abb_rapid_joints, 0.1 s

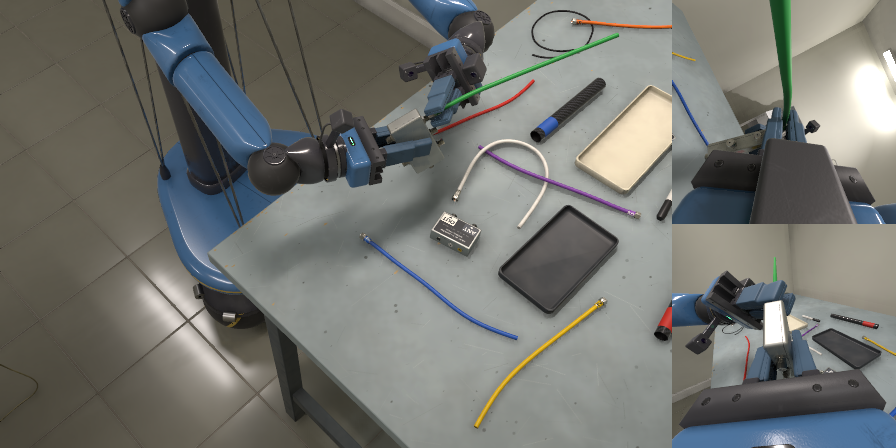R joints 15 3 78 89 -70 79, 558 -124 174, 56 82 -7, 83 -56 4, 24. L joints -14 17 60 107 -61 -56, 573 -104 226, 30 -94 15, -59 -7 80, 10. Torso joints 775. Base. Camera 876 -720 932, -35 44 -83, 79 61 -1
T_ROB_R: MoveAbsJ [14.6,3.0,77.8,88.9,-69.9,79.4], vmax, fine, tool0;
T_ROB_R: g_MoveTo 24.0;
T_ROB_L: MoveAbsJ [-14.4,16.5,60.3,107.5,-61.3,-55.8], vmax, fine, tool0;
T_ROB_L: g_MoveTo 10.4;
Set_torso [775.0];
Set_base [0.0,0.0,0.0];

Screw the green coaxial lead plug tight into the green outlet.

T_ROB_R: MoveAbsJ [14.7,3.0,77.7,89.3,-70.0,79.1], vmax, fine, tool0;
T_ROB_R: g_MoveTo 0.9;
T_ROB_L: MoveAbsJ [-14.4,16.5,60.3,107.5,-61.4,-55.8], vmax, fine, tool0;
T_ROB_L: g_MoveTo 0.3;
Set_base [0.0,0.2,0.0];
